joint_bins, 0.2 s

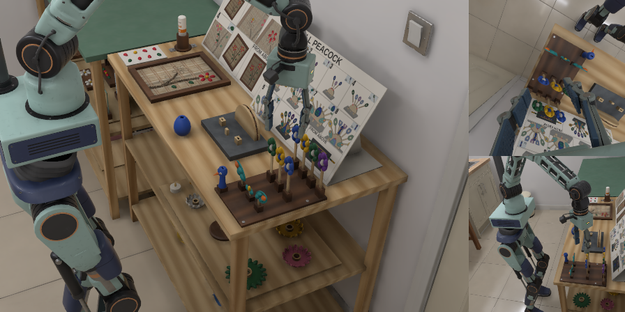R joints 39 34 9 88 -6 59 -70, 486 -296 240, -1 0 -100, -67 74 0, 66. Torso joints 430. Base. Camera -171 -1305 1066, 37 70 -61, 89 -45 2

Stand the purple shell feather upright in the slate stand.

128 143 134 105 123 138 105 99 128 128 128 128
